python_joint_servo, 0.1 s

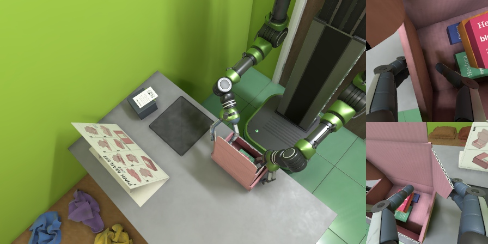R joints 2 -4 94 67 -67 28, 591 -103 154, 83 29 -48, 33 -94 0, 58, tips 0 -36 145, 12 37 147, -12 41 147. L joints -5 7 75 39 -76 56, 567 107 22, 42 -3 -91, -36 -92 -14, 37, tips 0 26 144, 12 -28 146, -12 -28 146. Torso joints 758. Base. Camera 948 182 1304, -24 -37 -90, -68 72 -12
right.servo_j([0.036, -0.077, 1.634, 1.163, -1.163, 0.490])
right.gripper.move(0.058)
right.move_thumb(0.000, -0.036, 0.145)
right.move_index(0.012, 0.037, 0.147)
right.move_middle(-0.012, 0.041, 0.147)
left.servo_j([-0.095, 0.131, 1.318, 0.677, -1.327, 0.984])
left.gripper.move(0.037)
left.move_thumb(0.000, 0.026, 0.144)
left.move_index(0.012, -0.028, 0.146)
left.move_middle(-0.012, -0.028, 0.146)
torso.move(0.758)
base.move(0.000, 0.000, 0.000)

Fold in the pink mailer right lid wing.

right.servo_j([-0.102, -0.116, 1.680, 1.119, -0.946, 0.603])
right.gripper.move(0.054)
right.move_thumb(0.000, -0.035, 0.145)
right.move_middle(-0.012, 0.036, 0.147)
left.servo_j([-0.103, 0.136, 1.285, 0.657, -1.298, 0.981])
left.gripper.move(0.045)
left.move_thumb(0.000, 0.034, 0.147)
torso.move(0.757)
